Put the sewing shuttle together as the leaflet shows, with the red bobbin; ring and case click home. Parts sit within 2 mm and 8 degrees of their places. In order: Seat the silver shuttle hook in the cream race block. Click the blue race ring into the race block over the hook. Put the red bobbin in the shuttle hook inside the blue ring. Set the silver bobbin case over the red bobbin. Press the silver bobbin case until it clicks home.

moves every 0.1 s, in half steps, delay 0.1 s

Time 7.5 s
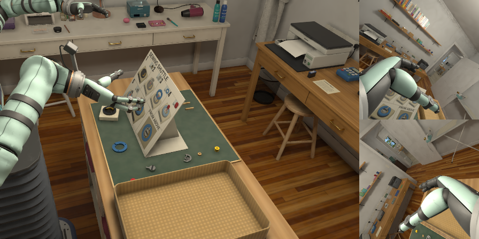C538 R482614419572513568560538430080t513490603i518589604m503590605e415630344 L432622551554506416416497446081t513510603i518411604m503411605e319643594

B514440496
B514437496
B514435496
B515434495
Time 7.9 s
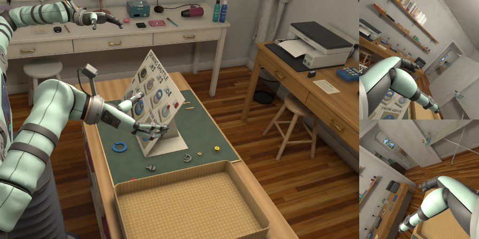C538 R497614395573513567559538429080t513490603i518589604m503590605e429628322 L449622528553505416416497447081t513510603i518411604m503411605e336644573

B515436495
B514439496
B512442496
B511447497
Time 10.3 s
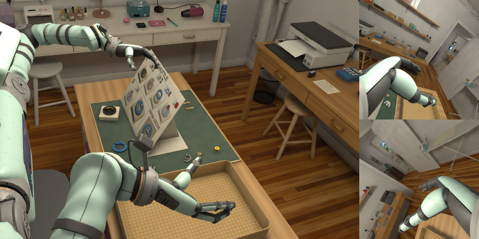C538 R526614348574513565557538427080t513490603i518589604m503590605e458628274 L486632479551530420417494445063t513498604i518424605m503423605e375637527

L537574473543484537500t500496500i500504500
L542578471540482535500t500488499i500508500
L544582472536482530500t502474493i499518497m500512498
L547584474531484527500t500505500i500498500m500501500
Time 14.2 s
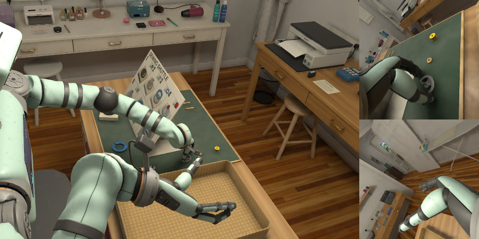C538 R526614348574513566557538427080t513490603i518589604m503590605e458629274 L528737491500600500463500407054t513494605i518427606m503428605e449671486

L497508501
L497508501
hold
Li500499500
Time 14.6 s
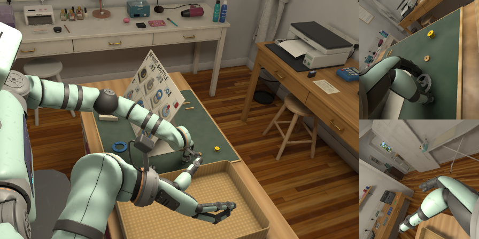C538 R526614348574513566557538427080t513490603i518589604m503590605e458629274 L528739491500600500463500407054t513494605i518427606m503428605e450672485

Lt500495500i500502500m500502500
Lt500489499i500506499m500504499
Lt501487499i500508499m500505499
Lt501486499i500508500m500506500
Lt501486498i500508499m500507499
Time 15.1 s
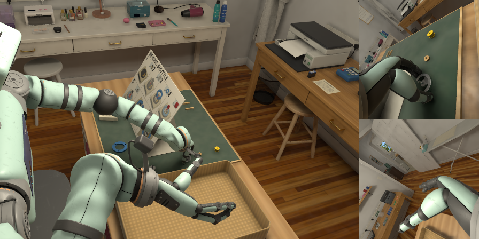C538 R526614348574513566557538427080t513490603i518589604m503590605e458629274 L528739490500600500463500407046t513489605i518432605m503431605e450672484

Lt501487498i500508499m500507500
Li500509499m500507500
Lt500488498
L496498502t500487498i500509499m500506499
L496486500500502500500
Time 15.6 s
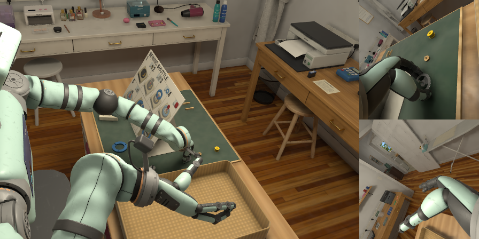C538 R526614348574513566557538427080t513490603i518589604m503590605e458628274 L528739491500600500463500407037t513485604i518436605m503436605e450672485

L493468496
L487442490500506493500e487472543
L478424478502512485500
L464418463504518477500
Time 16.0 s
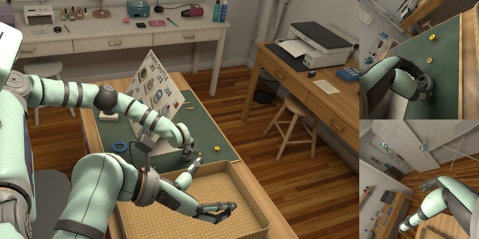C538 R526614348574513566557538427080t513490603i518589604m503590605e458629274 L528733489502600500461501408037t513485604i518436605m503436605e448669490

L453418450506526469500
L445422440512532463500
L437430441516534461500
L427440467523540465500e443482555
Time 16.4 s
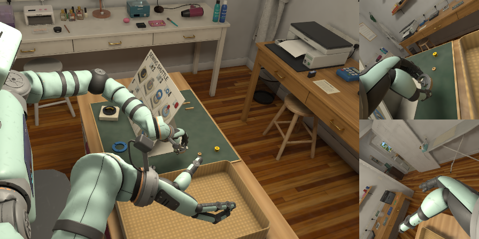C538 R526614348574513566557538427080t513490603i518589604m503590605e458629274 L519716479526597504446517417037t513485604i518436605m503436605e438663505

L418450501529542470500e427468562
L421466544531538483500e413456563
L430480577533532496500e403446560
L438494596530526504500e403444548
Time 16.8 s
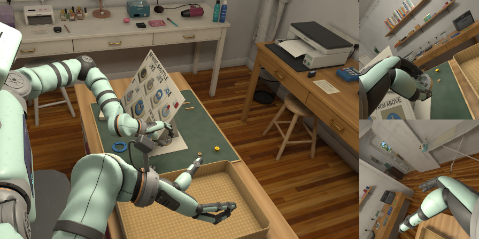C538 R526614348574513566557538428080t513490603i518589604m503590605e458629274 L504705479548587511432545442037t513485604i518436605m503436605e422657518

L444500601526522508500e406440535
L445504600522522515500e407440525
L441506598518522517500e409446514
L434508594512522519500e409448505
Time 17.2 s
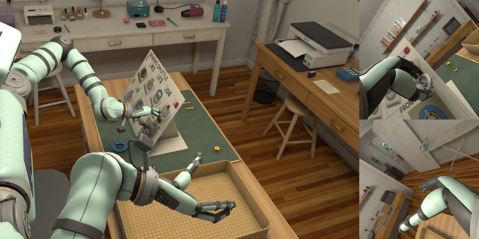C538 R526614349574513566557538427080t513490603i518589604m503590605e458629274 L491705501546587520420550466037t513485604i518436605m503436605e401644527

L429510591509522521500
L425514586505522524500
L422516582501522526500
L421518577496522528500
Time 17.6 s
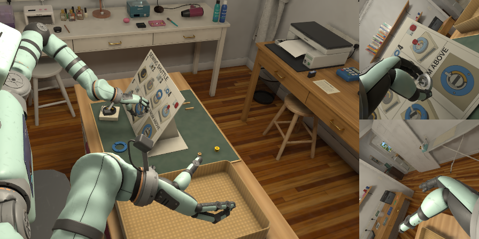C538 R526614348574513566557538427080t513490603i518589604m503590605e458629274 L474709524534592520408536487037t513485604i518436605m503436605e378632527

L418520573491522527500
L421522568489522526500t502486498i499508499m501506499
L424522563490520525500e501472494
L429524558490520522500e507492500
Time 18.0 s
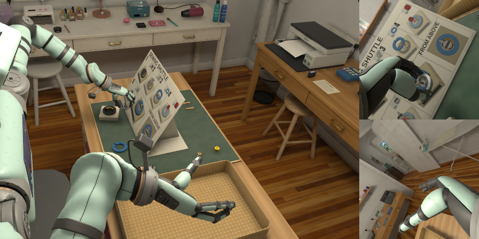C538 R526614349574513566557538427080t513490603i518589604m503590605e458629274 L458713539519598511402519500037t513485605i518436605m503436605e373627525

L432530553489518524500e507510504
L443530546491516520500
L457528535492512514500
L475524520495508509500
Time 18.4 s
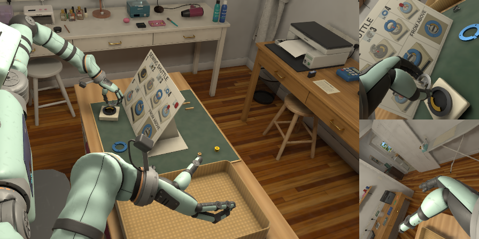C538 R526614349574513566557538427080t513490603i518589604m503590605e458629274 L443720551504600502401504513037t514485605i518436605m504436605e374628525

L486520508
L495510501
L497500498
hold
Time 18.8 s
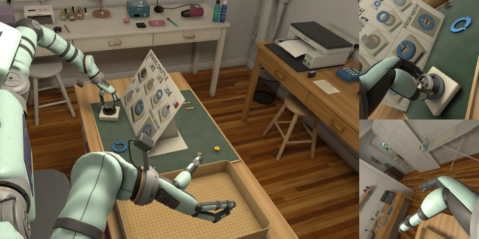C538 R526614349574513566557538427080t513490603i518589604m503590605e458629274 L439725554500600500401500517037t514485605i518436605m504436605e377631526

hold
Lt500486497
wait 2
L499496497
hold
L499496497
